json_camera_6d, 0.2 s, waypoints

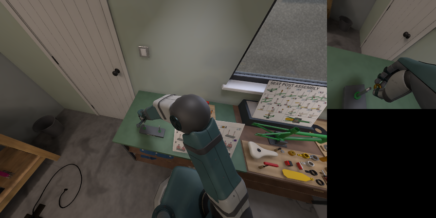R -152 84 818, -1 61 79, -58 -65 49, 9, tips 15 35 124, 24 59 126, 6 60 125. Base. Head 25 52. Camera 858, 0 -62 -79
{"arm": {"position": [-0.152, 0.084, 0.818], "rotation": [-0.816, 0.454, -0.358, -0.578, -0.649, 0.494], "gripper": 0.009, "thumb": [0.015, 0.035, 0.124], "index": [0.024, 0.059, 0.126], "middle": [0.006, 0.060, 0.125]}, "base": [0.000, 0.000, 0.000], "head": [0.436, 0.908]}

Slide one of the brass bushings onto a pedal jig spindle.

{"arm": {"position": [-0.157, 0.094, 0.825], "rotation": [-0.809, 0.461, -0.365, -0.588, -0.644, 0.490], "gripper": 0.000, "thumb": [0.017, 0.047, 0.120], "index": [0.022, 0.050, 0.123], "middle": [0.006, 0.056, 0.123]}, "base": [0.000, 0.000, 0.000], "head": [0.435, 0.908]}
